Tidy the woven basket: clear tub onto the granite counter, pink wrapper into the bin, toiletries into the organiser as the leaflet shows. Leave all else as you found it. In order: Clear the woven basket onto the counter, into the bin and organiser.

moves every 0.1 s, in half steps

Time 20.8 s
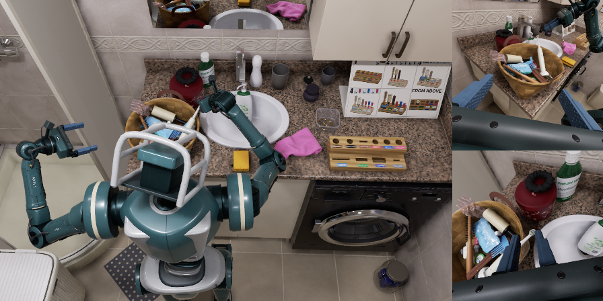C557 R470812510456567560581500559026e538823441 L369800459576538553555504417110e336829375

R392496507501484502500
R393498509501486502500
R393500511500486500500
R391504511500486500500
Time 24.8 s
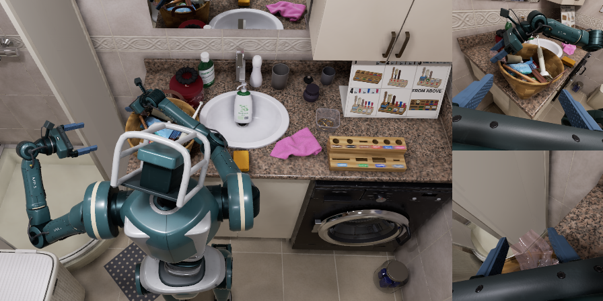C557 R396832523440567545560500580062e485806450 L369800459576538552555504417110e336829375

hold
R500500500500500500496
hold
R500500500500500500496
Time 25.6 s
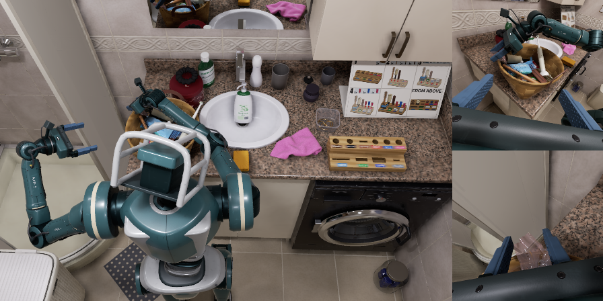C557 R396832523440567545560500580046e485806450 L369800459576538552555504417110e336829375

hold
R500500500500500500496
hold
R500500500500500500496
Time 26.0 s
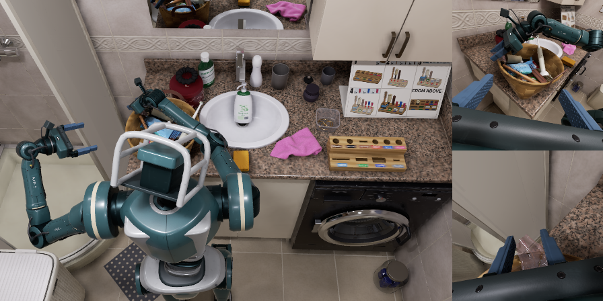C557 R396832523440567545560500580038e485806450 L369800459576538552555504417110e336829375

hold
R500500500500500500496
hold
R500500500500500500496
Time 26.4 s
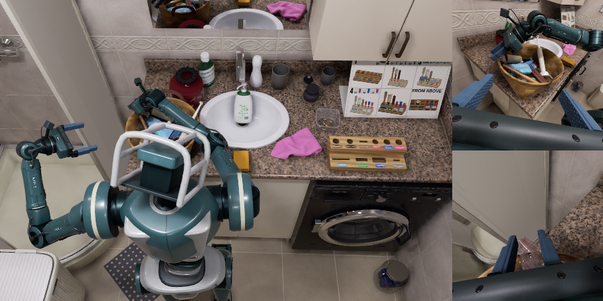C557 R396832523440567545560500580030e485806450 L369800459576538552555504417110e336829375

hold
R500500500500500500496
hold
R500500500500500500496
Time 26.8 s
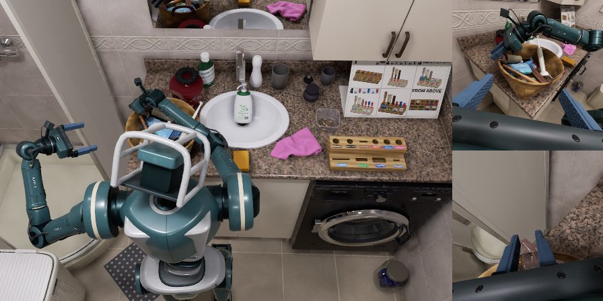C557 R396832523440567545560500580022e485806450 L369800459576538552555504417110e336829375

hold
R500500500500500500496
hold
R500500500500500500496
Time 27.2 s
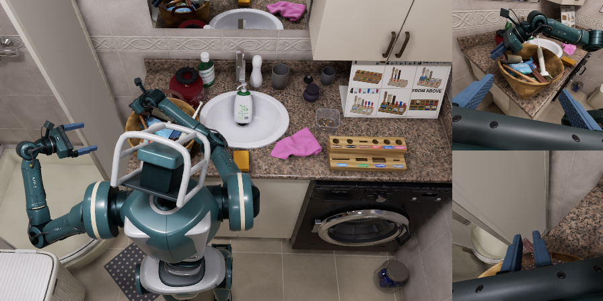C557 R396832523440567545560500580014e485806450 L369800459576538552555504417110e336829375

hold
R500500500500500500496
hold
R500500500500500500497
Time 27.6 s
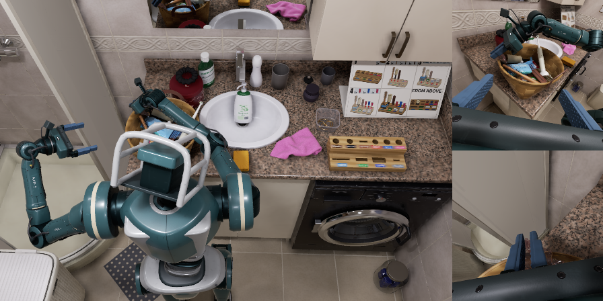C557 R396832523440567545560500580006e485806450 L369800459576538552555504417110e336829375

hold
R500500500500500500497
hold
R502496499
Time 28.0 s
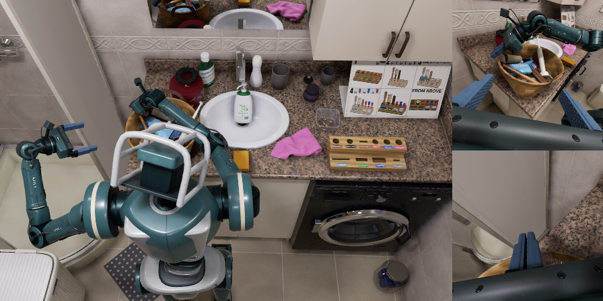C557 R396832522440567545560500580002e485806450 L369800459576538552555504417110e336829375

R507474495
R514450491
R524440483500502500506
R534444475
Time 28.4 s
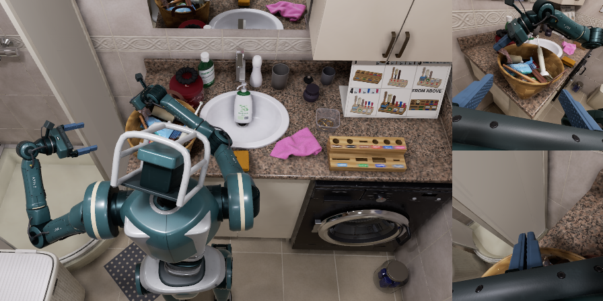C557 R400821520441567545561500579002e490805452 L369800459576538552555504417110e336829375

R553458464500506500500
R570472452500512500500
R583480442500516500500
R589482440500514500500
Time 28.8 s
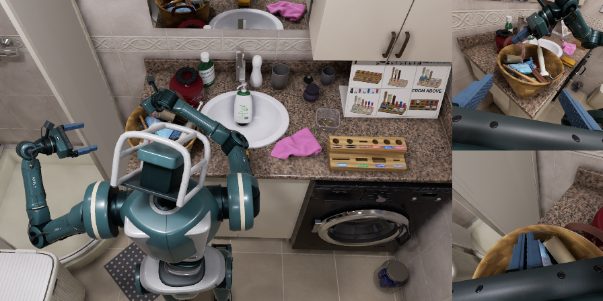C557 R416815509445566551568500574002e505811453 L369800459576538552555504417110e336829375

R589484440500514500500
R588484439500514500500e570530483
R591482440500516500500
R592482444500516500500
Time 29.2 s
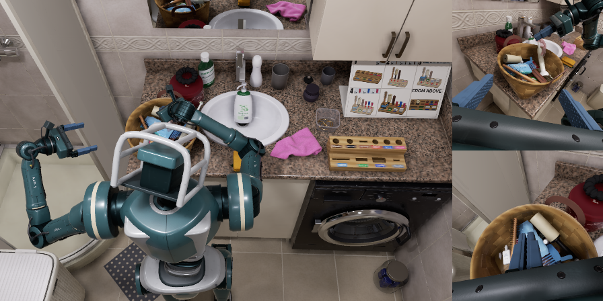C557 R435810497450564558575500566002e521817450 L369800459576538552555504417110e336829375

R594480449500516500500
R595476455500516500500
R597472463500518500500
R600470471500520500500
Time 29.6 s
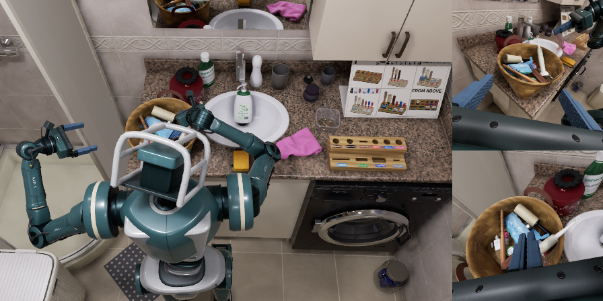C557 R456804488457563564583500556002e535817446 L369800459576538552555504417110e336829375

R602468476503522501500
R605466477503522501500
R605466477502520499500e578468470
R596468478502518499500e577462466
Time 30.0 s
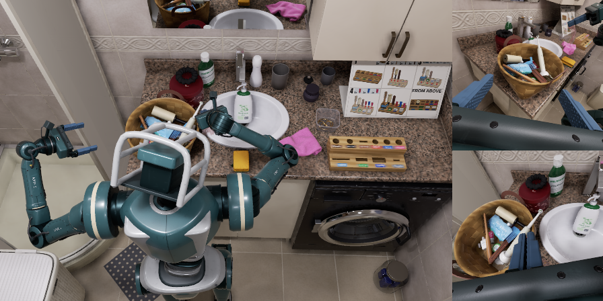C557 R478797483467562571591500543002e551813440 L369800459576538552555504417110e336829375

R561480487500512500500
hold
R501500502
hold
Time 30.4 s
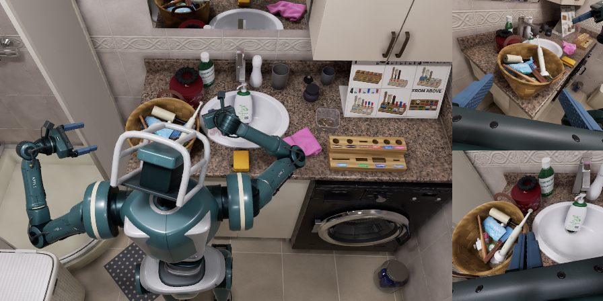C557 R483795482469562572592500539002e557810437 L369800459576538552555504417110e336829375

hold
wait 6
B500499500
B499496499
B498493497
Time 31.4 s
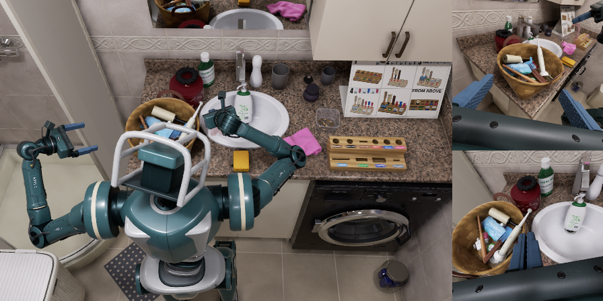C557 R484795482469562572592500539002e557810437 L370800459576538552555504417110e337829375

B497490495
B497487494
B496483493
B495480492
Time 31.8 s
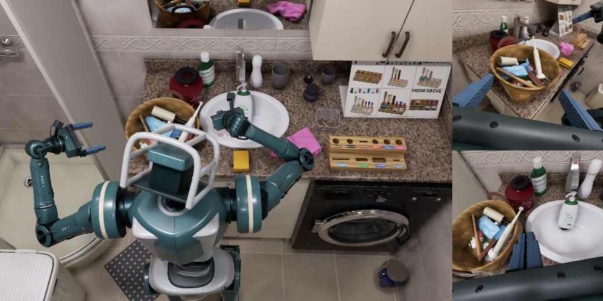C557 R493795480471562573593500537002e564810434 L378800460577538551554504416110e343829376

B495478491
B494476490
B493473489
B493471488
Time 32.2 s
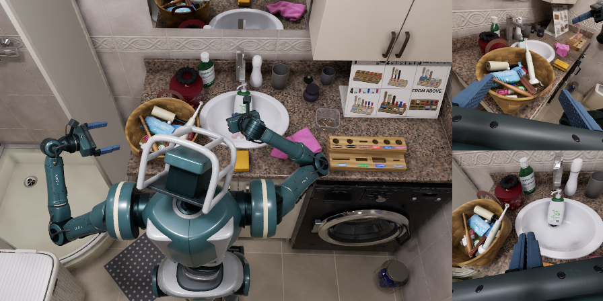C557 R508795476473562574594500534002e577810429 L393800460579538548551504414110e354829377

B492469487
B492467486
B491465486
B491464485
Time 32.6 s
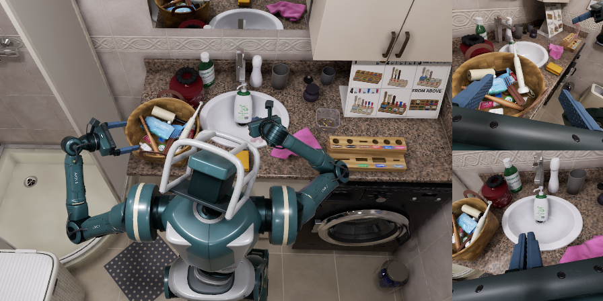C557 R527795471476562575595500530002e594810421 L411800460581538545547504412110e369829378

B490463484
B490462484
B490461484
B490460484
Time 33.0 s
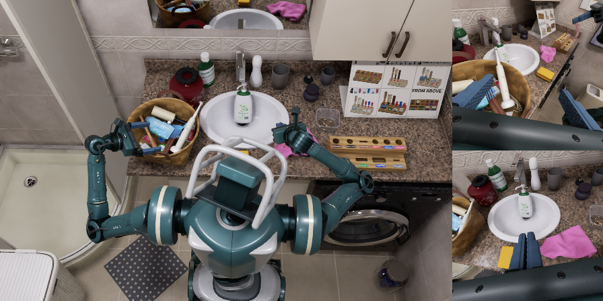C557 R549795464480562576597500526002e613810411 L433800458583538541543504410110e386829379

B490460484
B491461484
B491462484
B490462484
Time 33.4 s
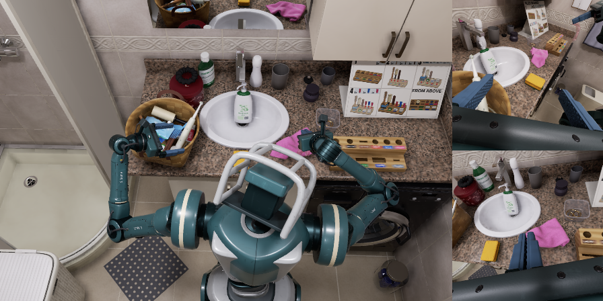C557 R571795456483562577598500521002e632810400 L455800456585538537538504408110e404829379

B490462484
B491464485
B491466486
B492467486
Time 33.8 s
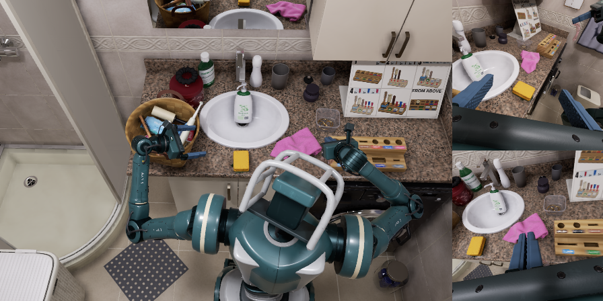C557 R591795447487562578599500517002e649810388 L474800452586538533534504406110e421829378

B492469487
B493471488
B493473489
B494475490
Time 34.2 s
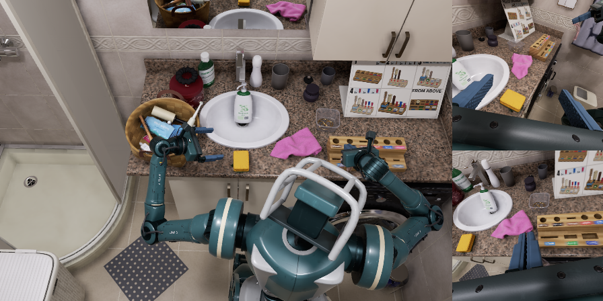C557 R606795440490562578599500513002e663810378 L490800449587538530531504405110e434829376

B495478491
B495481492
B496484493
B497487494
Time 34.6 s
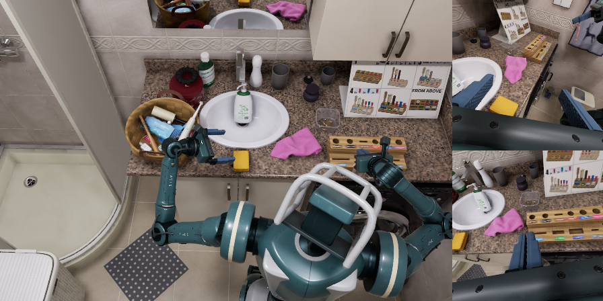C557 R616795435492562578599500511002e672810371 L500800446588538528529504404110e443829375

B498490496
B498493497
B499496498
hold
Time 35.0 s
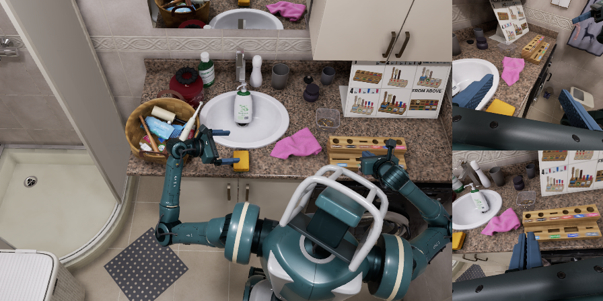C557 R619795433492562578600500510002e676810369 L504800446588538527528504404110e447829375

hold
hold
hold
hold
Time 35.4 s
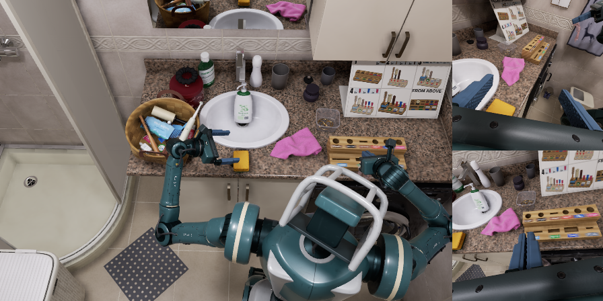C557 R619795433492562578600500510002e676810369 L503800446588538527528504404110e447829375

hold
hold
hold
hold
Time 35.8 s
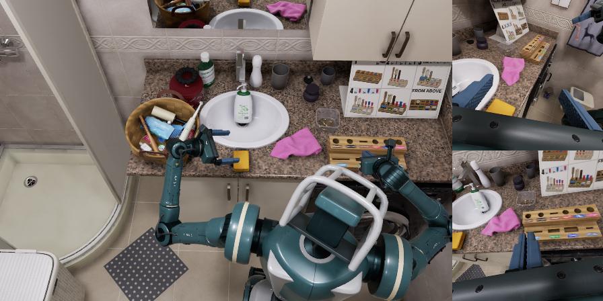C557 R619795433492562578600500510002e676810369 L503800446588538527528504404110e447829375

hold
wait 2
R500508500e500508500 L500508500e500508500
R500524500e500524500 L500524500e500524500
R500542500e500540497 L500542500e502540499
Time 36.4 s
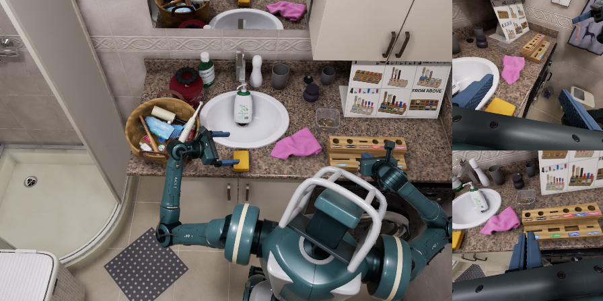C557 R619799433492562578600500510002e676813368 L503803446588538527528504404110e447832375

R500550500e501548494 L500550500e502546496
R500550500e501546494 L500550500e502546496
R500542500e502542499 L500542500e500542500
R500536500e500538503 L500536500e498538504
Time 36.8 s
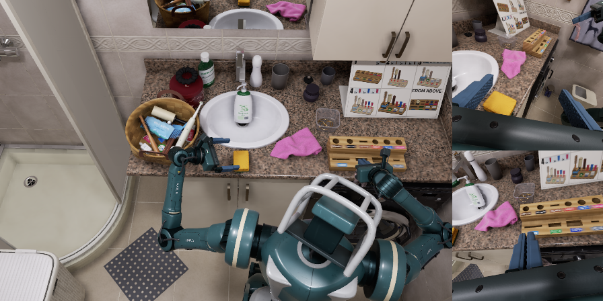C557 R619809433492562578599500510002e676823367 L503814446588538527528504404110e447841374

R500524500e499530508 L500524500e495530506
hold
hold
hold
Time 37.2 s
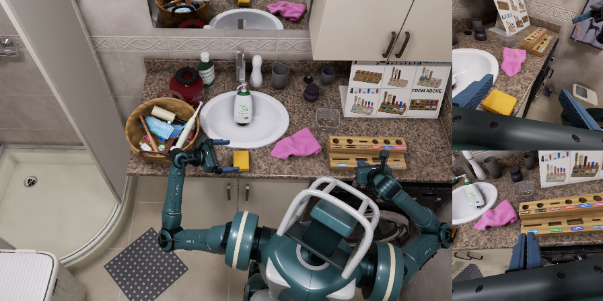C557 R619811433492562578600500510002e676826369 L503815446588538527528504404110e446845375

hold
hold
R522542499500496500500
R542584496500492500500
R551600491501492502500
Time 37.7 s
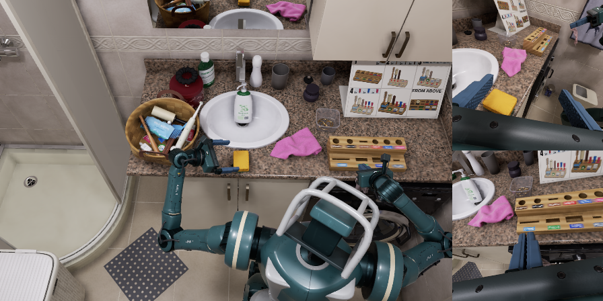C557 R623820433490562578599500513002e679831358 L503816446588538527528504404110e446845375

R550598490501492502500
R545596483500490500500
R546596475500492500500
R546592465
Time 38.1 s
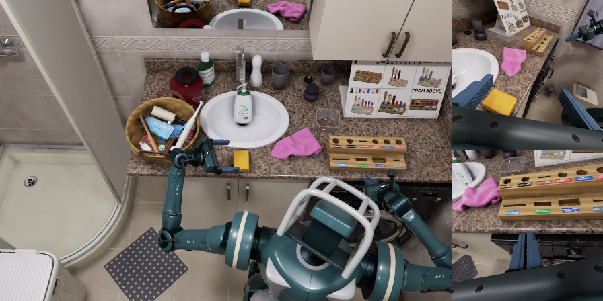C557 R634841429485562577598500519002e686831330 L503816446588538527528504404110e446845375

R549588458
R546576455500506500500e518422421
R543568455500512500500e515420444
R537558457500512500500e508432464
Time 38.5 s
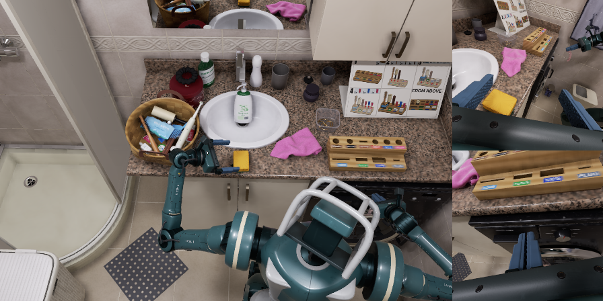C557 R644858420488561578599500516002e689816313 L503816446588538527528504404110e446845375

R528544464500510500500e505452474
R521536469500508500500e498480471
R520534467500508500500e485512461
R525536463500508500500e472536443
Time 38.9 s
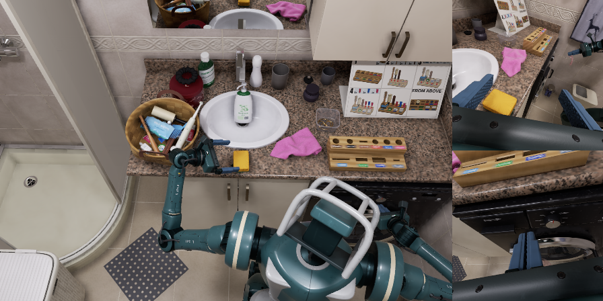C557 R649866412492561579599500510002e689811306 L503816446588538527528504404110e446845375

R534550452501512502500e447564414
R544564436501516502500e422574394
R550572427502518499500e406568393
R550574427502518499500e404552410
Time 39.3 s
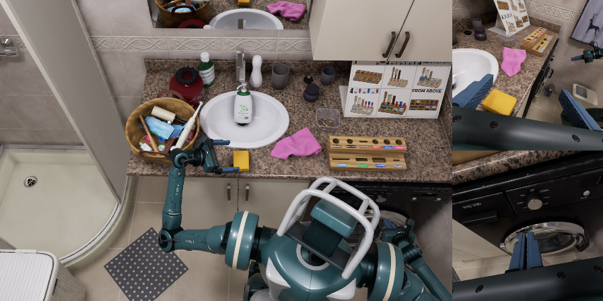C557 R658879399500560580600500500002e674825285 L503816446588538527528504404110e446845375

R550574430502518499500e407542427
R551574431500518500500e416532443
R552572430500516500500e429522456
R552570430502516499500e443514468
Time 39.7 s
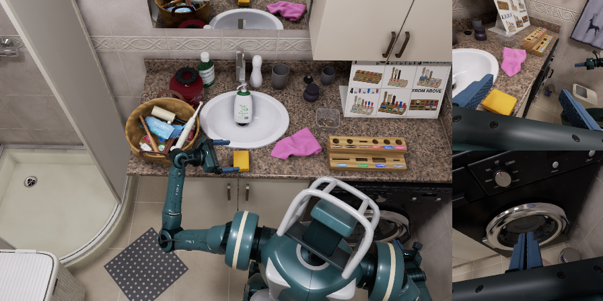C557 R669895384510560580599500487002e657831272 L503816446588538527528504404110e447845375

R554570429502518499500e456510478
R554568429500520500500e466508485
R558568428498526501500
R560566424497532502500
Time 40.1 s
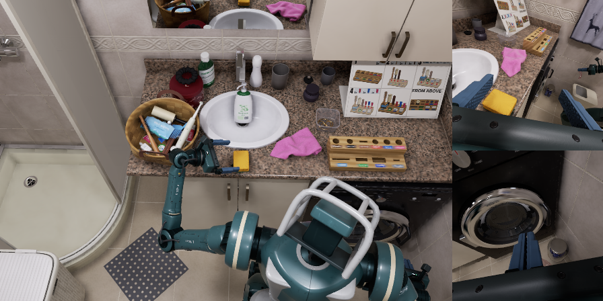C557 R681910368522559577596500472002e649833268 L503816446588538527528504404110e447845375

R562564423497534502500
R561562421495536504500
R561562421495536504500
R562562420497536502500
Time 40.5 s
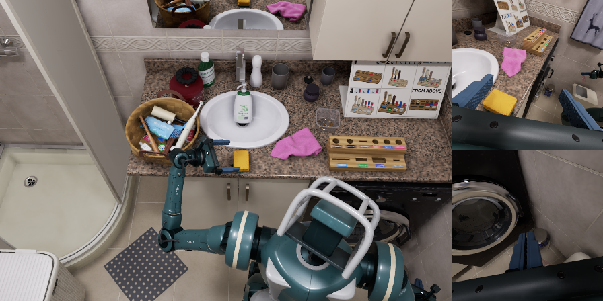C557 R695923351540562567586501448002e641839268 L503816446588538527528504404110e447845375

R562560420496534501500
R561562421494534502500
R556566428495534504500
R548570438494534505500
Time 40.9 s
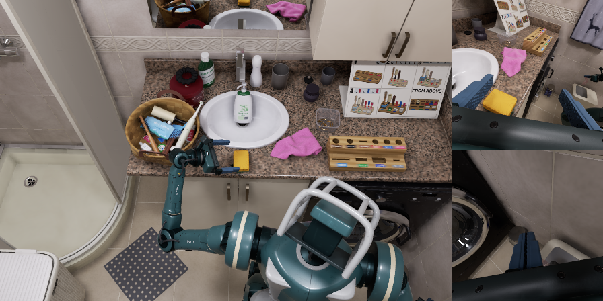C557 R708937335554565554570500429002e639846273 L503816446588538527528504404110e447845375

R538578451492534509500
R529584463491532514500
R522588473492530516500
R517590482492530516500
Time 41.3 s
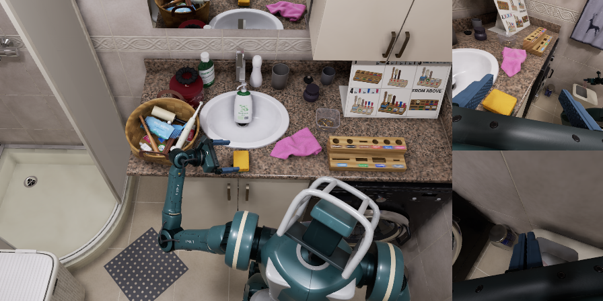C557 R715954326559572536551501414002e640857285 L503816446588538527528504404110e447845375

R513590488491528517500
R509586488491526517500
R512556489493518510500
hold
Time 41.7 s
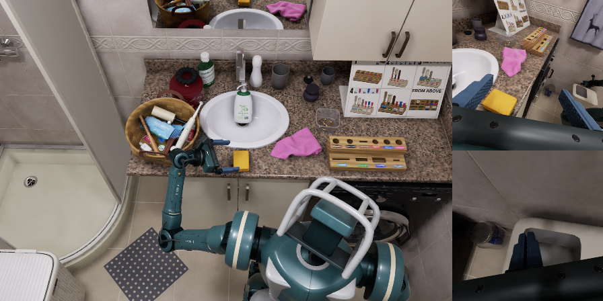C557 R717971324557580522535500406002e647863303 L503816446588538527528504404110e447845375

hold
R499500498
hold
hold
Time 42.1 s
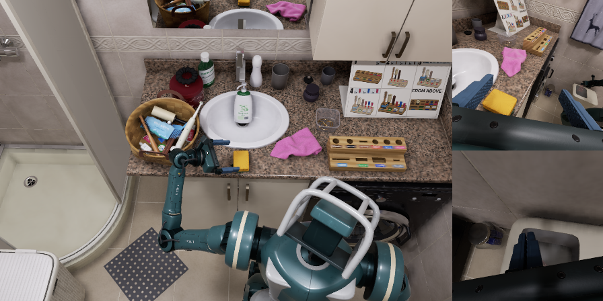C557 R717971323556580521534500406002e648863303 L503816446588538527528504404110e447845375

hold
hold
hold
hold
R500500500500502500540
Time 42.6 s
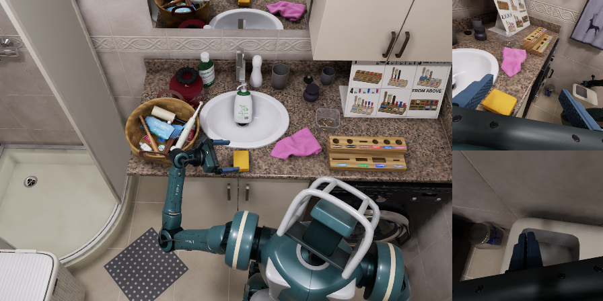C557 R717971323556580521535500406002e648863303 L503816446588538527528504404110e447845375

R500500500500502500540
R500500500500500500540
R500500500500500500536
hold
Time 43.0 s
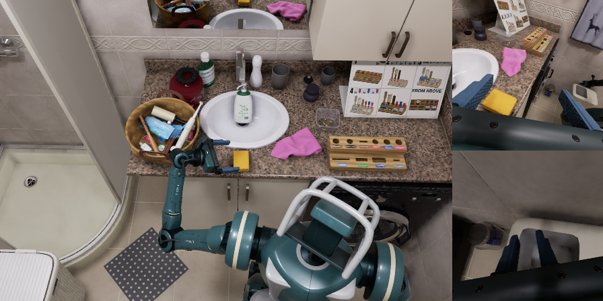C557 R717971323557580520534500406033e647864303 L503816446588538527528504404110e447845375

hold
hold
hold
hold
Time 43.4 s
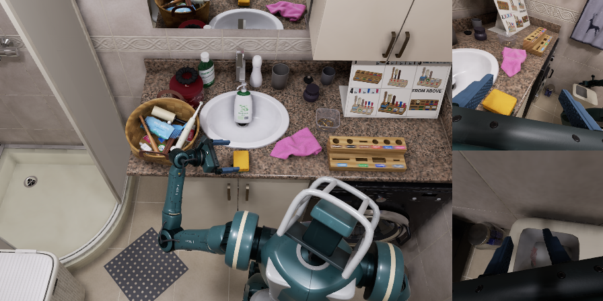C557 R717971323557580520534500406051e647864303 L503816446588538527528504404110e447845375

hold
hold
hold
hold
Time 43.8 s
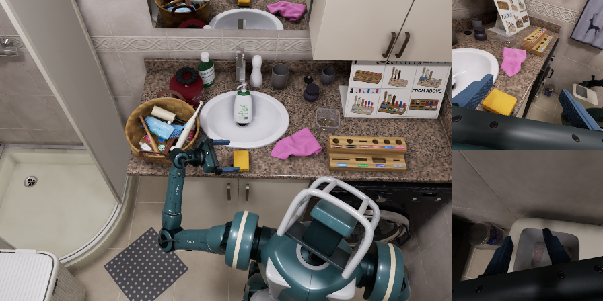C557 R717971323557580520534500406051e647864303 L503816446588538527528504404110e447845375

hold
R496490505500496497500
R490458510502486493500
R484430509504478489500
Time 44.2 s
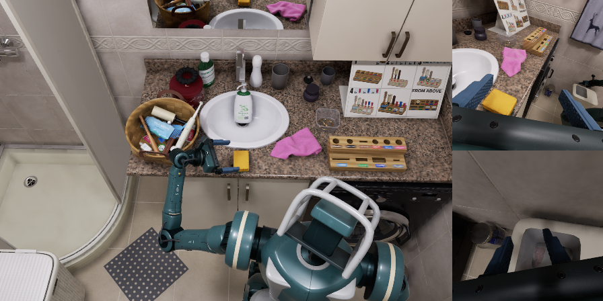C557 R716968325557579523538500407051e642864299 L504816446588538527528504404110e447845375

R484410509508474487500
R478398517509470486500
R468396527511468484500
R461400537511466484500
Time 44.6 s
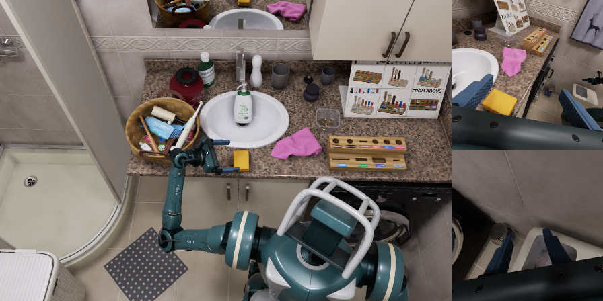C557 R711947328558571540556500417051e634855279 L503816446588538527528504404110e447845375

R456408551509464488500
R450420566505464494500
R445430577505464496500
R443436581506464498500
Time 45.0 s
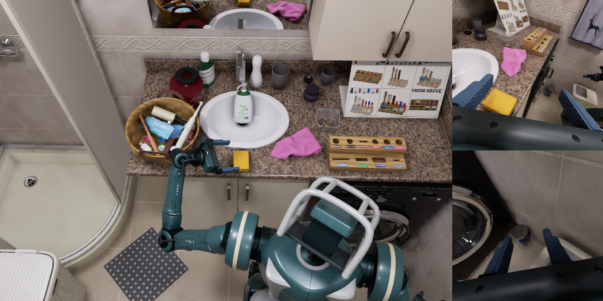C557 R701929340550565557575500434051e634844269 L503816446588538527528504404110e447845375

R440438583506464498500e534462482
R438440584506464498500
R440438583505464496500
R440436580503464498500
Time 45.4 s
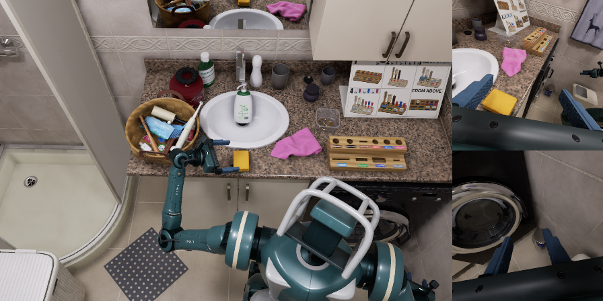C557 R689916358534562570590500457051e640837267 L503816446588538527528504404110e446845375

R442436579504466499500
R444434578504468499500
R447432576502474499500
R447430573502480499500
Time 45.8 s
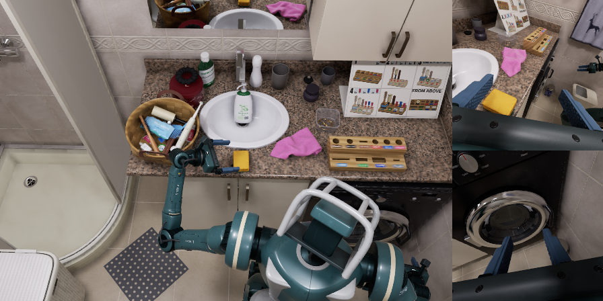C557 R676902375518561577598500478051e647835268 L503816446588538527528504404110e446845375

R449430572500484500500
R450428570500486500500
R453426571500486500500
R453426571500486500500
